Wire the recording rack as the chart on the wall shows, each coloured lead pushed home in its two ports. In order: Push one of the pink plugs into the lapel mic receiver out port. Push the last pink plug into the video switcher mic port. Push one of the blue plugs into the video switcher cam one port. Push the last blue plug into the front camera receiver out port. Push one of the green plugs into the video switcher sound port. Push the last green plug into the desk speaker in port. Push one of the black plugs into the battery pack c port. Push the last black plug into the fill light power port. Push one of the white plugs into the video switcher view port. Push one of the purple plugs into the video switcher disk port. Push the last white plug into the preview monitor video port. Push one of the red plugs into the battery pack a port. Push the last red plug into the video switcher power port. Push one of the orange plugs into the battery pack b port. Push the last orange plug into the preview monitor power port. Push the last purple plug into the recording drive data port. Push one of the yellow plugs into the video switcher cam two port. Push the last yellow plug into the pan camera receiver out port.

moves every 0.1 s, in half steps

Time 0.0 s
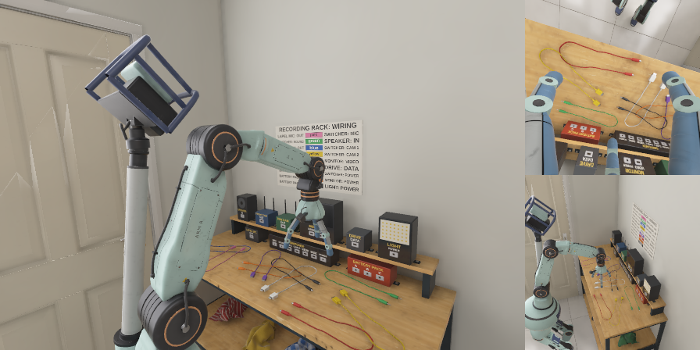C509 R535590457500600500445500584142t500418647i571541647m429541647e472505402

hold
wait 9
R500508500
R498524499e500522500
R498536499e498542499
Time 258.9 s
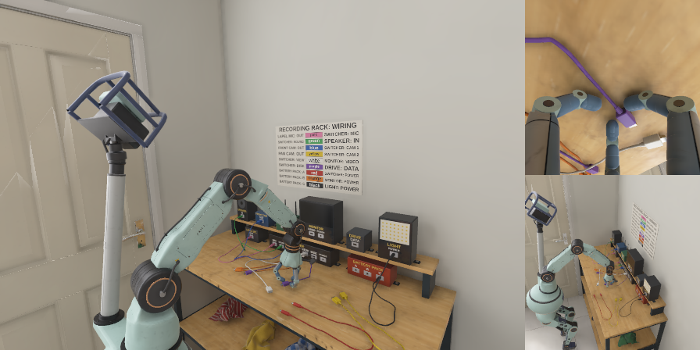C509 R520656510489599503433495426034t500475632i522513632m478513633e471539469

Ri500500501
hold
Rt500499501
Rt500504501i497498501m504498500
hold
Ri497498501m504498500
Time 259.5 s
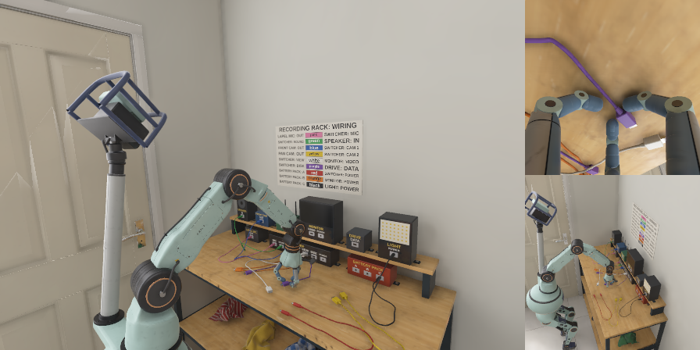C509 R520656510490599503433495426029t500478632i519511632m480511633e471539469

Rt500503501i497498501m504498500
Ri497498501m504498500
Rt500503500i496498500m504498500
Rt500503500i496498500m504497500
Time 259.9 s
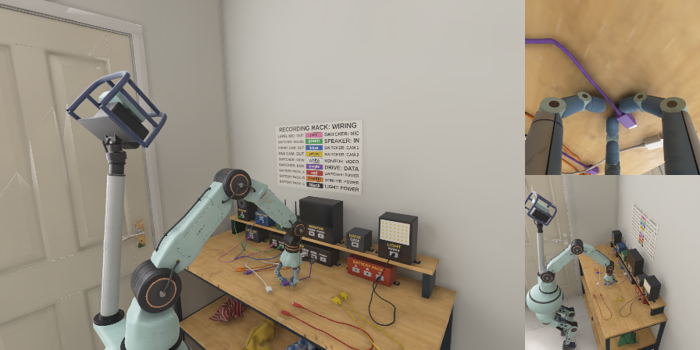C509 R520656510490599503433495426020t500482632i516509632m485509633e471539469

Rt500503500i496498500m504497500
Rt500503501i497498501m504497500
Rt500503501i501500501m500501500
Rt500504501
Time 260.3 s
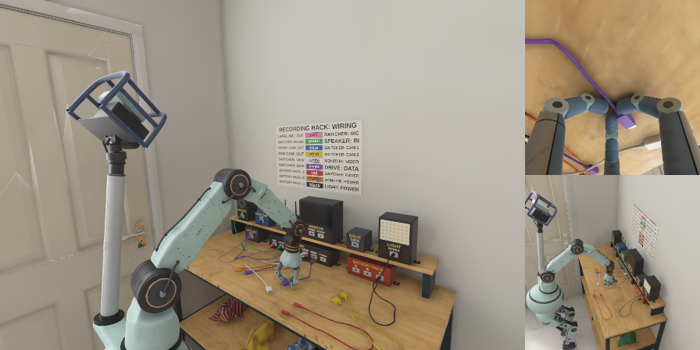C509 R520656510490599503433495426014t500486632i513508632m487506633e471539469

Rt500504500
Rt500504500
Rt500504501
Rt500504501
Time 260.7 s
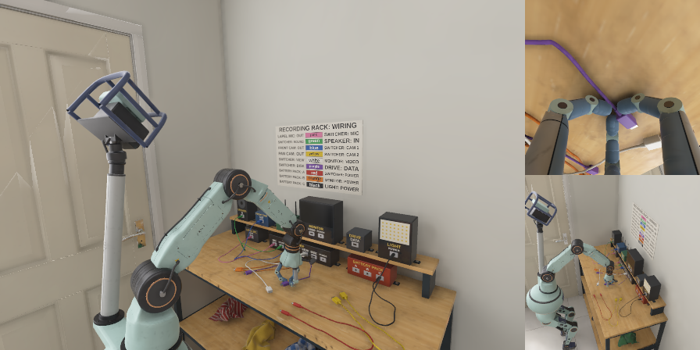C509 R520657510490599503433495426012t500491632i514508632m486508633e471539469

Rt500504501
Rt500504500
Rt500505500
Rt500505500
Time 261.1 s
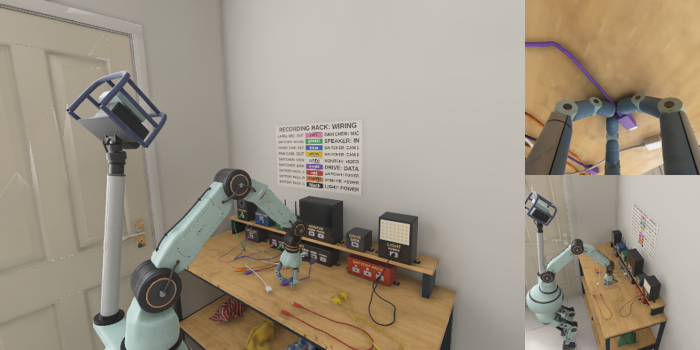C509 R520657510490599503433495426009t500496632i514508632m486508633e471539469

Rt500501500m501499499
Rt500502498i496497498m506496496
Rt500505495i491495495m510494493
R500500500t500507494i489494493m512494492
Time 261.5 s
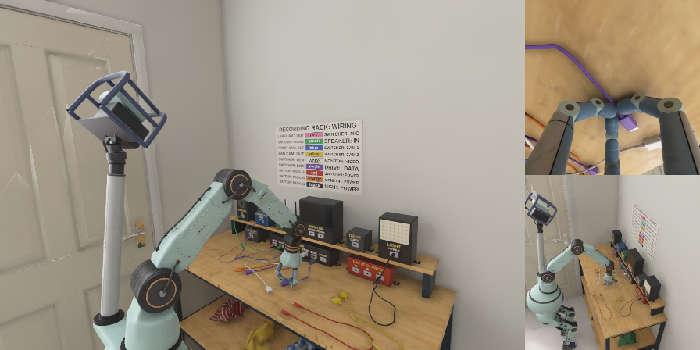C509 R520657510490599502433495426003t500498632i513508631m489505631e472539470

R500488500i490494494
R500472500t500504498i494496497m505498498
R500456500
R500450500t500504497
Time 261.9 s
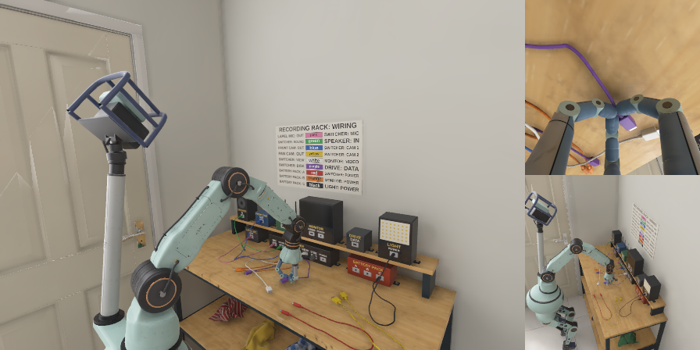C509 R520651510489599503433495426002t500498632i512508631m490505631e470537468

R500466500t500505497i493495496
hold
hold
Rt500505496m506497496
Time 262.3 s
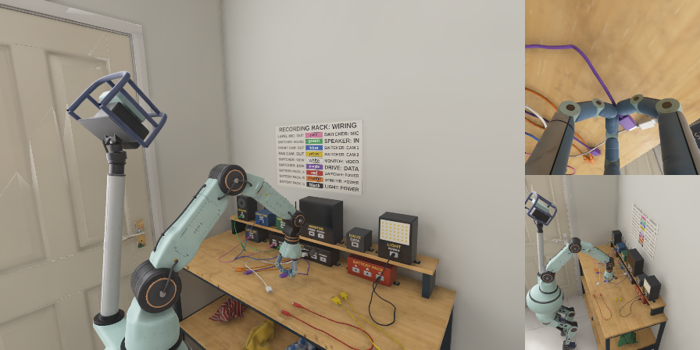C509 R520647510489599503433495426002t500498632i512508632m490505631e468535467

hold
R504488505500494500500t500508494i490493493m509496494
R512464516500480500500t500509493i489493492m510495493
R515452522497458501500i488492492m511495493
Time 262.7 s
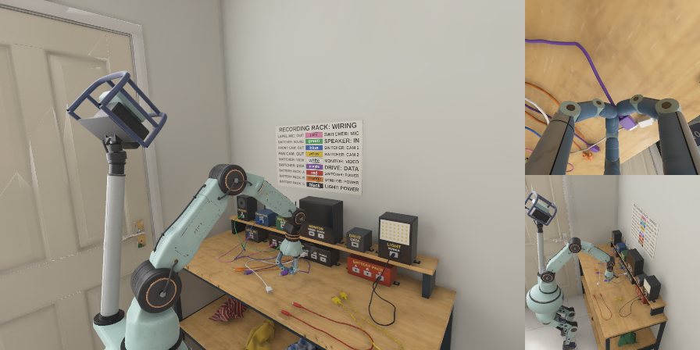C509 R521643511489599502438495421001t500499632i511508632m491505631e468535467

R513460521497436501500
R512472519497422501500t500510492i487491490m512493491
R512476519496416500500t500511491i485490488m514492489
R512480519497416498500t500513490i484489487m515492488
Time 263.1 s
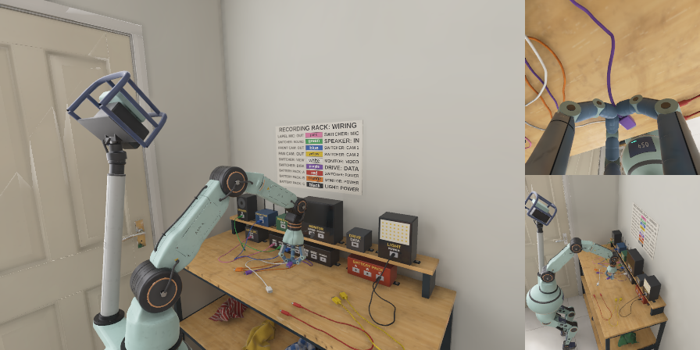C509 R524636516490599493490492401000t500499632i511508632m491505631e468537470

R511484520497418498500
R511490520497416498500m515491487
R514494520498416496500
R514498520499418497500
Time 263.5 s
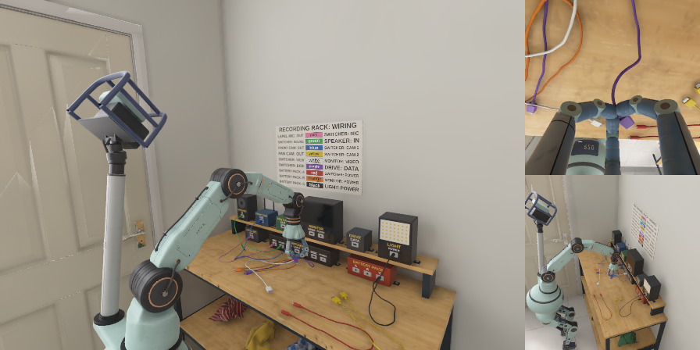C509 R527633520499599487551490414000t500499632i510508631m491505631e468539474

R512504519499418497500
R512508519500416496500
R512512516500416496500
R511514513500418496500
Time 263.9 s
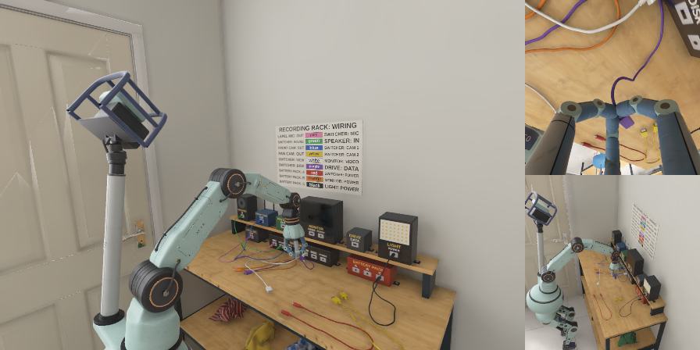C509 R530635524509599489591487461000t500499632i510508631m491505631e467539475

R511516513500416496500
R509516512502416497500
R511516513502416497500
R513518514504418498500
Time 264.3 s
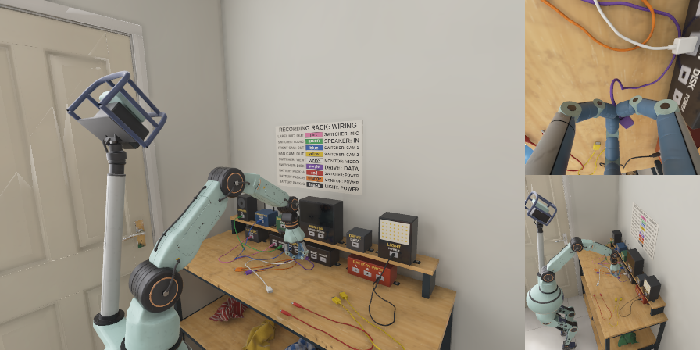C509 R533638527516599498596485524000t500499632i509508631m491505631e466538474

R513520514504418498500
R514520515504416498500
R516518516504416498500
R519522520504418498500
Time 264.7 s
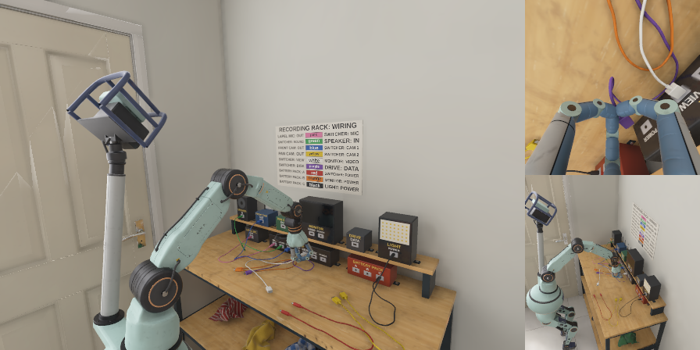C509 R536643531515598511563482576000t500499632i509508631m491505631e469540474

R523526525504428500500
R528530527503444502500
R529530530503474499500
R520524525501494498500t500512490i486489488m514492488
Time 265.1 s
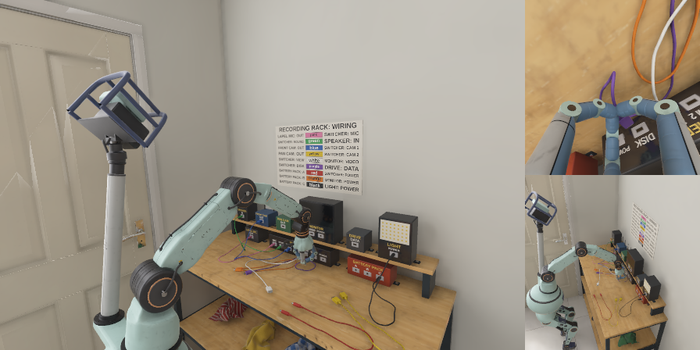C509 R542649537508598518529481594000t500499632i509508631m491505631e475549477

R509512512t500508494i491492493m510494493
Rt500506496i494494496m507496496
Rt500503498i497496498m503498498
Rt500504497m504498498
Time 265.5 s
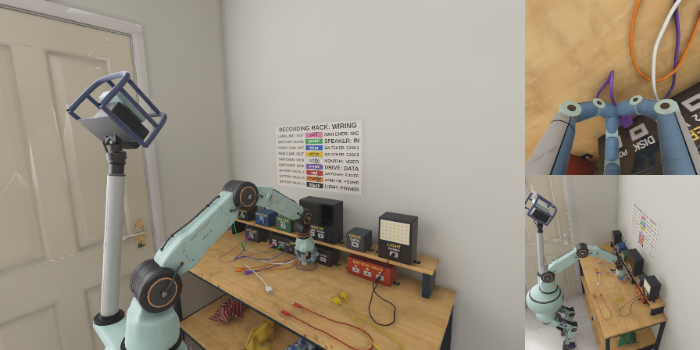C509 R543650538509598518528480594001t500498633i510508632m491504632e476551478

R502500504503498502500
R507500508510496503500i496496497
R508500509515496506500
R509500508518494508500
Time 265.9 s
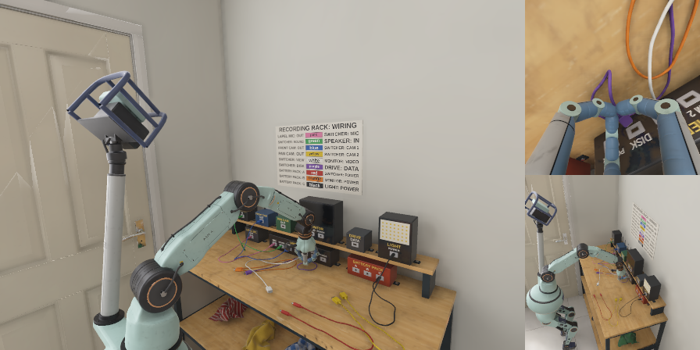C509 R544650540506597524527475593001t500498634i511508633m491504632e478552477

R509500508518494508500
R508502509517494507500
R509500508513496505500
hold
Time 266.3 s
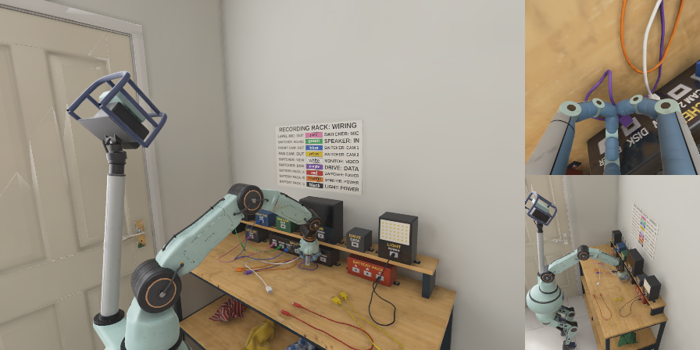C509 R546650542500593536525465591001t500498634i511508633m491504632e481554475

hold
hold
R500502500505500503500
R499502497510500506500
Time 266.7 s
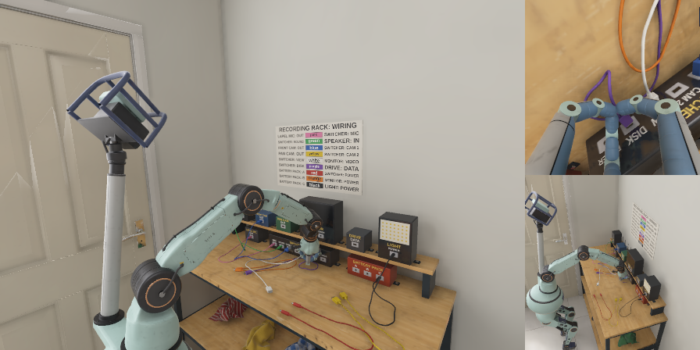C509 R546650542499593538525464590001t500498634i511508633m491504632e482554474

R499502497514500508500
R499502497513500505500
R501502498508500502500
hold
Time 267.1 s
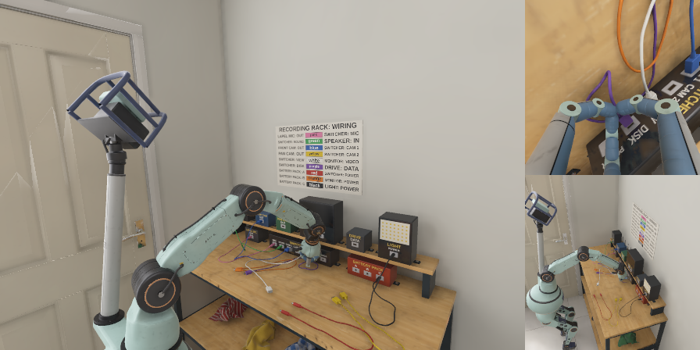C509 R546650542495589545526457586001t500498634i511508633m491504632e483554472

hold
hold
R501500503
R502502504502498501500
R502504504
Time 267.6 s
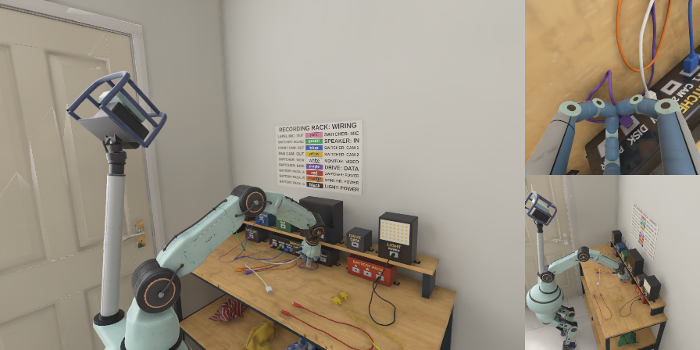C509 R546651542494589546526457586001t500498634i511508633m491504632e484555473

R504504505
R506502506
R504500505
R504498505
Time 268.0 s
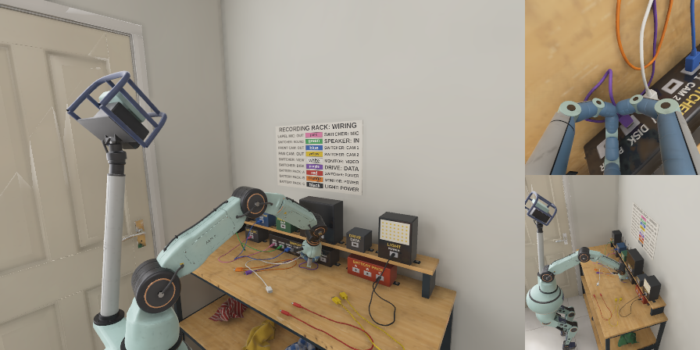C509 R547651543494589546526457586001t500498634i511508633m491504632e484557473

hold
R502500504503500499500
R502498504505500496500
R504498505506500494500
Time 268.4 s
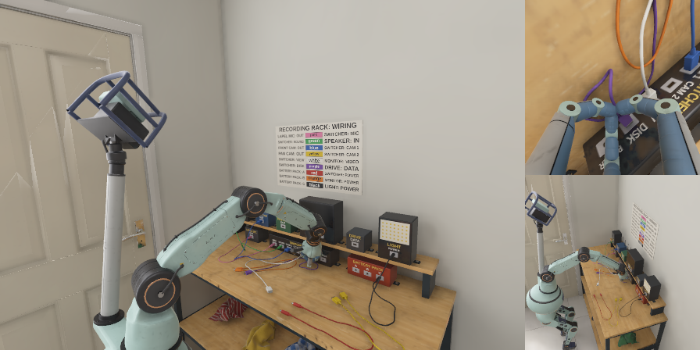C509 R547651543496588548525454585001t500498634i511507633m491504632e484556473

R504498505506500494500
R506498506506500494500
R507498508506502494500
hold
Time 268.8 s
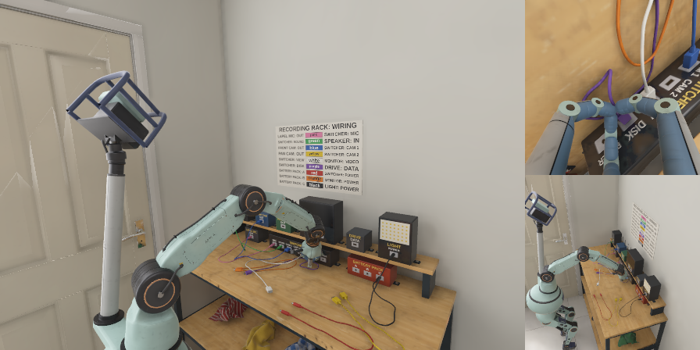C509 R548650544500586551523450583002t500497634i512506633m490503632e483554472

Rt500507496i494497496m505499497
Rt500507495i493496495m506499496
Rt500508495i492496495m507499496
Rt500508494m508498495
R505498507t500509494i491495494
R506496510i490495493m509497494
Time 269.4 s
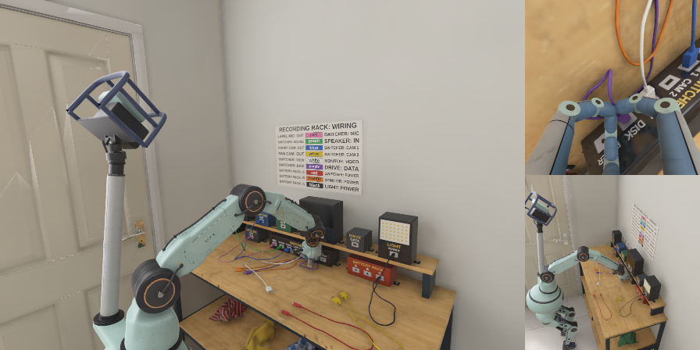C509 R548650544500586551523450583001t500497634i512506633m490503632e483554472

R507496511t500510493m510497494
R510498515i489495492m510497493
R513500517t500511492i488494491m511497492
R512502516i487494491m512496492
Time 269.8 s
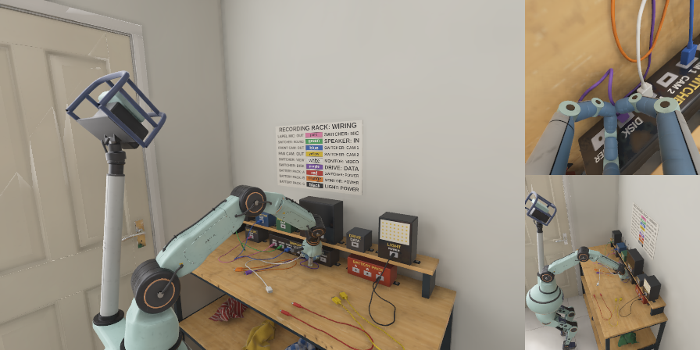C509 R549650545499586551524450583001t500497634i512505633m490502632e484556473

R511500513t500512491i486494490m512496491
Rm513496491
Rt500513490i485494489m514496490
R509500512500498500500t500514490i484493488
Rm515495489
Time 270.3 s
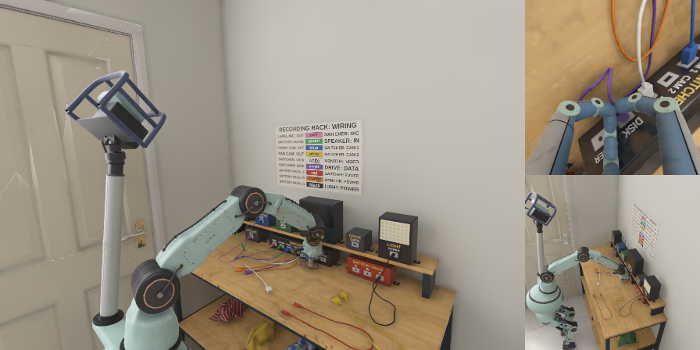C509 R549650545500586552523450583001t500497633i512505633m490502632e484556473

Rt500515489i483493487m515495488
Rt500514489
R503500506t500506493i489496491m509498492
R499500502t500490498i500502497m497505498
R497500501t500482500i508507500m489510501
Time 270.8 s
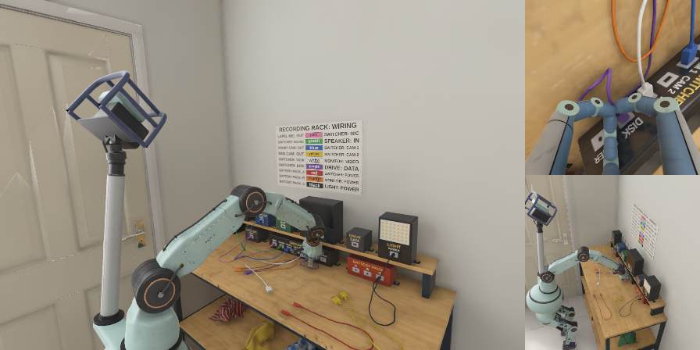C509 R549650545500585552523449583002t500495632i512505632m490502630e484555472

R498500499t500479501i510508501m487511502
R499496497t500484501m486512503
R501494498t500493500m487512503
R501492498t500499500m490510502
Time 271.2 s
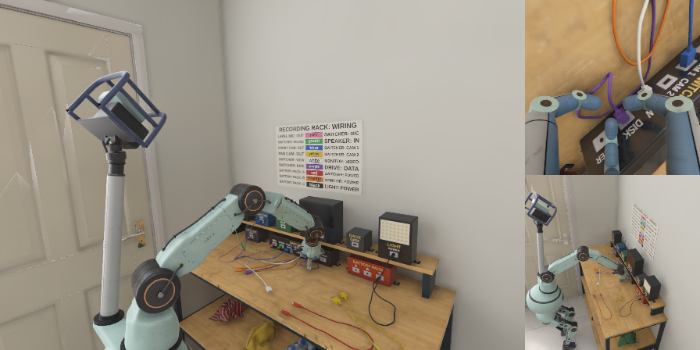C509 R547650544500585552524449583033t500474633i521512633m480510632e483554472

R500482496m492509501
R495468488
R489454480
R476434473m503498500
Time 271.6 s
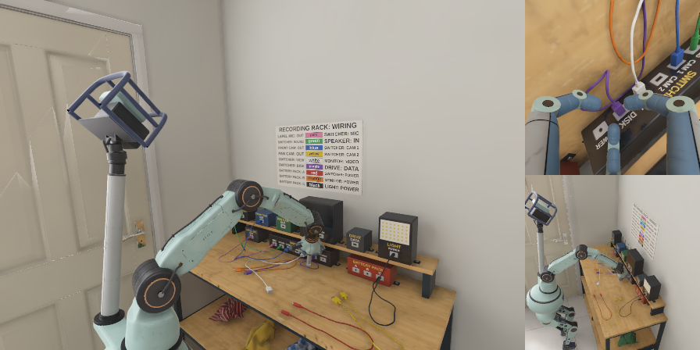C509 R546643542500585552523449583040t500475633i522513633m472518633e480548470

R469420469m505495500
R470422472m506495500
R474436476m504496500
R486464488
